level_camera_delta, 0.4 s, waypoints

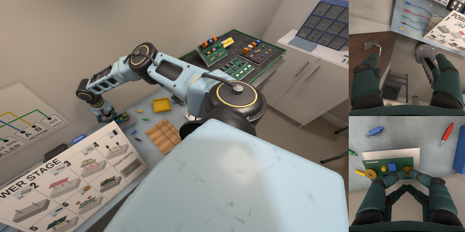R -353 599 398, -4 100 6, -86 0 -51, 6, tips 16 -10 131, 19 12 131, -19 5 130, -19 -5 130. L -517 228 -245, 0 100 0, 50 0 86, 112, tips 19 66 131, 19 -66 131, -19 -66 131, -19 66 131. Base. Head -60 56. Camera 1496, 0 83 56, 100 0 0

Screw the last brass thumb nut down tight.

R499492500500496500511t501487500i500510500m500517501r500483501 L498501502500500500500 B500500500
